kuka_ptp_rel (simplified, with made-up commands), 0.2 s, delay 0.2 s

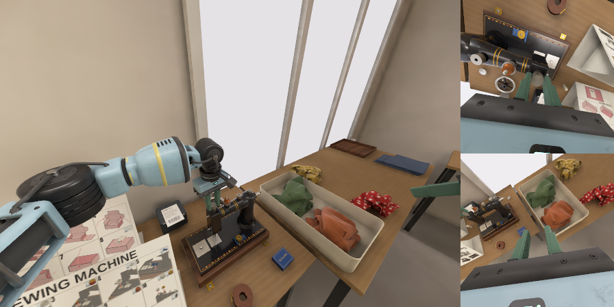R joints 132 96 -89 128 -86 77 22, 376 -409 1249, 66 17 -73, 24 -97 -1, 30. L joints 101 17 -90 76 -88 91 -81, 522 70 1056, -1 -1 -100, -64 76 0, 25. Torso joints 509. Base. Camera 115 2 1465, 89 2 -45, 2 -100 0

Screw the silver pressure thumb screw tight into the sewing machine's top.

L: PTP_REL {A1 -0.12, A2 -0.13, A3 0.19, A4 -0.11, A5 -0.24, A6 0.34, A7 -22.86}
L: GRIP(18.5)
